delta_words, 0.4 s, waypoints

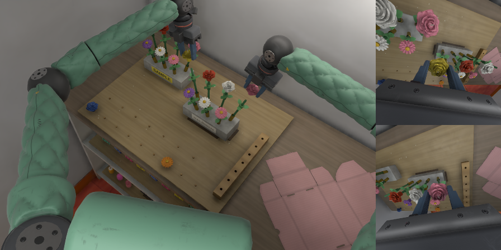R 226 958 803, -20 98 10, 75 21 -62, 43. L 1 953 967, 13 98 -17, 76 -21 -61, 44. Base. Camera 2017, 0 83 56, 100 0 0

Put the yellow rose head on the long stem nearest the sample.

R left 1 up 1 close 3 L right 3 away 2 tipaway 0 close 5 B500500500
